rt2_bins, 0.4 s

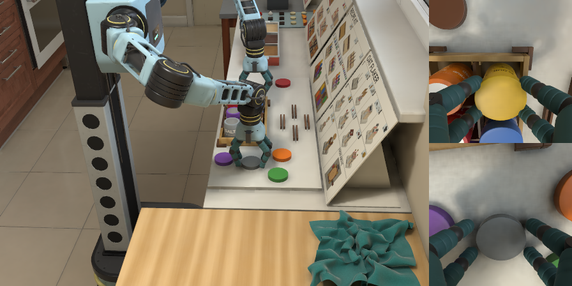R 413 -242 789, -1 0 -100, 100 -9 -1, 55, tips 18 -36 131, 19 35 131, -19 35 131, -19 -35 131. L 416 100 843, 1 0 -100, 100 0 1, 38, tips 19 28 130, 19 -27 130, -19 -27 130, -19 27 130. Base. Camera 480 -1524 1673, -11 84 -54, 99 10 -5

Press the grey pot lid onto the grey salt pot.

0 128 128 128 128 128 128 128 128 128 128 128 128 128 128 128 128 128 128 128 128 128 135 128 128 128 201 128 128 128 128 128 128 128 128 128 128 128 128 128 128 128
